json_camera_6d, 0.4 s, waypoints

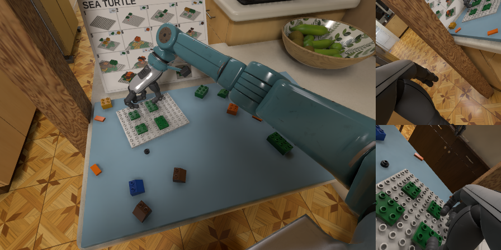R -140 -63 595, -7 66 75, -87 32 -37, 27, tips 15 17 107, 16 75 108, 6 43 69. L -471 172 288, 0 61 79, -1 79 -61, 96, tips 15 12 123, 21 -106 124, 4 -106 125. Base. Head -24 52. Camera 470, 0 -61 -79
{"right": {"position": [-0.140, -0.063, 0.595], "rotation": [0.483, 0.678, -0.554, -0.873, 0.323, -0.366], "gripper": 0.027, "thumb": [0.015, 0.017, 0.107], "index": [0.016, 0.075, 0.108], "middle": [0.006, 0.043, 0.069]}, "left": {"position": [-0.471, 0.172, 0.288], "rotation": [1.000, 0.011, -0.007, -0.013, 0.792, -0.611], "gripper": 0.096, "thumb": [0.015, 0.012, 0.123], "index": [0.021, -0.106, 0.124], "middle": [0.004, -0.106, 0.125]}, "base": [0.000, 0.000, 0.000], "head": [-0.419, 0.909]}

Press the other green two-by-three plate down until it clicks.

{"right": {"position": [-0.144, -0.054, 0.602], "rotation": [0.499, 0.687, -0.528, -0.858, 0.307, -0.411], "gripper": 0.027, "thumb": [0.015, 0.017, 0.107], "index": [0.016, 0.076, 0.108], "middle": [0.006, 0.043, 0.074]}, "left": {"position": [-0.471, 0.172, 0.288], "rotation": [1.000, 0.011, -0.007, -0.013, 0.791, -0.611], "gripper": 0.096, "thumb": [0.015, 0.012, 0.123], "index": [0.021, -0.106, 0.124], "middle": [0.004, -0.106, 0.125]}, "base": [0.000, 0.000, 0.000], "head": [-0.419, 0.909]}
